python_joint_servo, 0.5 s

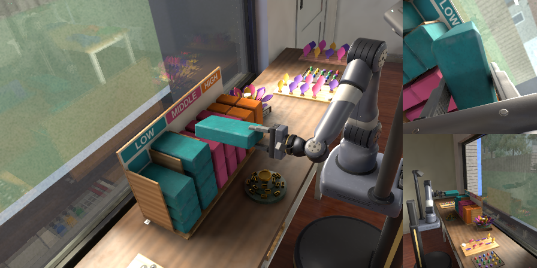R joints -76 19 106 84 -77 49, 367 341 413, 100 1 -4, 4 -25 97, 54. Torso joints 576. Base. Camera -43 1099 1094, 52 -61 -60, -82 -55 -16
arm.servo_j([-1.328, 0.326, 1.846, 1.463, -1.342, 0.863])
arm.gripper.move(0.054)
torso.move(0.576)
base.move(0.000, 0.000, 0.000)

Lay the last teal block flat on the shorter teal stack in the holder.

arm.servo_j([-1.452, 0.547, 1.622, 1.513, -1.444, 0.755])
arm.gripper.move(0.052)
